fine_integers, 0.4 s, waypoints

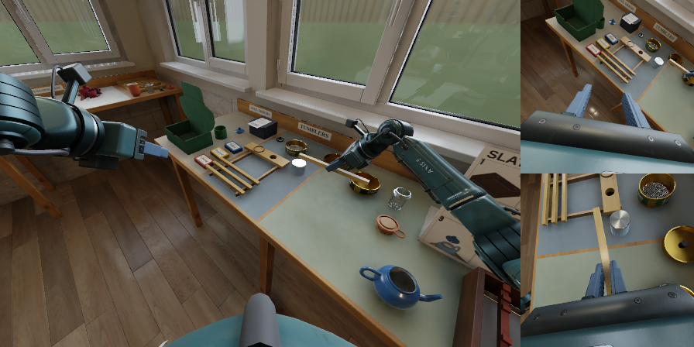R 630 -241 928, 38 47 -80, 77 -63 0, 12. L 446 230 1107, 72 -14 -68, -18 -98 0, 56. Base. Head 0 39. Camera 116 0 1317, 78 0 -63, 0 -100 0
62969,-24086,92849,-24806,-11719,-8350,1189,44579,22972,110714,27958,-2522,12297,5555,0,0,0,-13,6823

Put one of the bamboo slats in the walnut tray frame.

62904,-24090,92914,-24881,-11605,-8444,0,44531,22977,110766,28007,-2398,12316,5555,-10200,-4547,-2310,0,6820
